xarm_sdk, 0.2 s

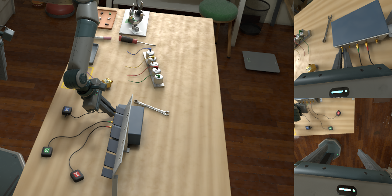R 445 -274 390, 0 0 -100, 0 -100 0, 128. L 680 143 33, 43 39 -81, 18 -92 -34, 7. Camera 1086 -1057 1136, -17 76 -63, 96 27 8
right.set_servo_cartesian([445.3, -274.0, 389.8, -179.9, 0.1, 0.0])
right.set_gripper_position(850)
left.set_servo_cartesian([680.4, 143.1, 33.4, -157.1, -27.9, 0.0])
left.set_gripper_position(48)

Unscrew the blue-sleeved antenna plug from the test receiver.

right.set_servo_cartesian([445.1, -273.7, 389.9, -179.9, 0.1, -0.1])
left.set_servo_cartesian([679.8, 142.7, 33.3, -183.8, -29.9, 13.3])
left.set_gripper_position(2)
